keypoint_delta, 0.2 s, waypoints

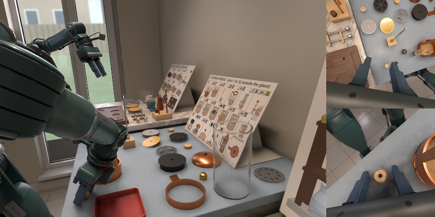R -237 351 497, -49 86 12, 22 -1 97, 44. L -276 57 921, 41 91 -9, -23 0 -97, 38. Base. Camera 367, -1 24 97, 100 6 0

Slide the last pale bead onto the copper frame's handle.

R500500500506500525495500476 L500500500 B500500500
